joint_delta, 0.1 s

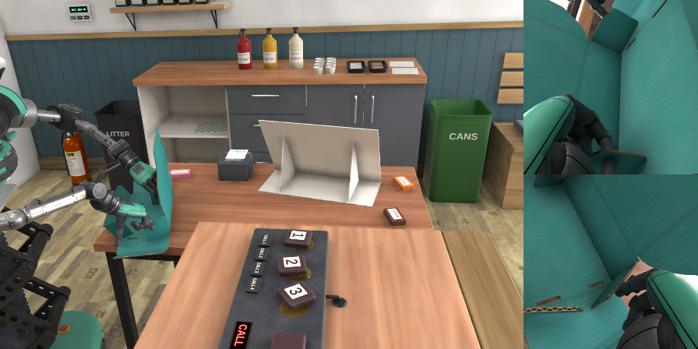R joints 69 66 -76 115 63 -48 19, 488 -182 55, 0 0 -100, 82 57 0, 72, tips 15 -12 123, 15 106 123, 6 44 75, -10 40 67, -21 39 60. L joints 61 54 -76 108 46 -29 -9, 538 91 34, 48 -1 -87, -35 91 -20, 0, tips 14 -35 106, 20 -49 106, 6 -46 61, -10 -43 56, -22 -42 51. Torso joints 240. Base. Camera 719 -1450 814, 11 90 -43, 99 -15 -5

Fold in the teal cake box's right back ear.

R503491499488524505459499t501499501i501499500m500500500r500500500l500500500 L498494490479513512488500t506487491i504518486m500501501r500500500l501500500 T499 B500500500
